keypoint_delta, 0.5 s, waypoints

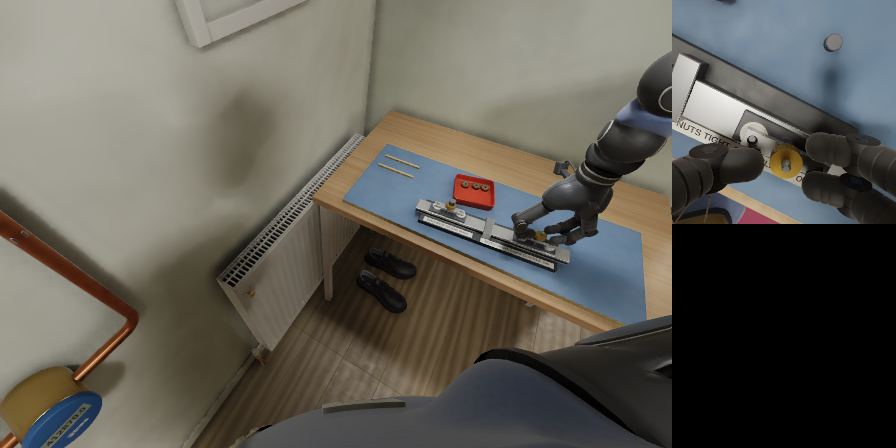R 469 536 391, 0 100 0, 100 0 -6, 28, tips 0 -26 158, 15 25 160, -15 24 160. Base. Camera 607, 0 78 62, 100 -1 0

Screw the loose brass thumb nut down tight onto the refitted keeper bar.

R500499498521501474481501528t500506500i500495500m500495500 B500500500
